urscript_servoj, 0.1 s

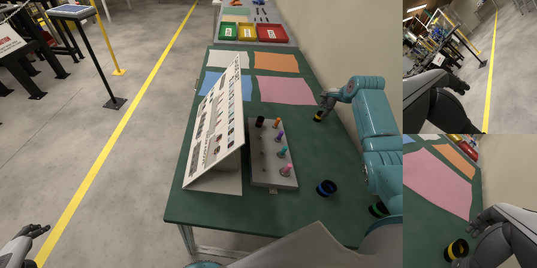R joints 28 47 19 61 25 -62 11, 475 -704 909, 5 -4 -100, 73 -69 6, 52, tips 15 13 124, 21 80 126, 4 80 125. L joints -32 24 11 137 11 -52 21, 332 333 852, 20 2 -98, -97 -10 -20, 96, tips 15 12 123, 21 -106 124, 4 -106 125. Torso joints 338. Base. Head -20 49. Camera 131 -27 1391, 62 -23 -75, -35 -94 0
servoj([0.4944, 0.8198, 0.3291, 1.0704, 0.4309, -1.0789, 0.1857]) # right
rq_move(117) # right
set_thumb([0.015, 0.013, 0.124]) # right
set_index([0.021, 0.080, 0.126]) # right
set_middle([0.004, 0.080, 0.125]) # right
servoj([-0.5557, 0.4270, 0.1976, 2.3836, 0.1926, -0.9145, 0.3582]) # left
rq_move(0) # left
set_thumb([0.015, 0.012, 0.123]) # left
set_index([0.021, -0.106, 0.124]) # left
set_middle([0.004, -0.106, 0.125]) # left
set_torso([0.338])
set_base([0.000, 0.000, 0.0000])
set_head([-0.3527, 0.8511])

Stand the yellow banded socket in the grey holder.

servoj([0.4933, 0.8064, 0.3248, 1.0421, 0.4248, -1.0420, 0.1814]) # right
rq_move(130) # right
set_thumb([0.015, 0.016, 0.124]) # right
set_index([0.021, 0.078, 0.125]) # right
set_middle([0.004, 0.079, 0.125]) # right
set_base([0.000, 0.000, 0.0003])
set_head([-0.3556, 0.8506])
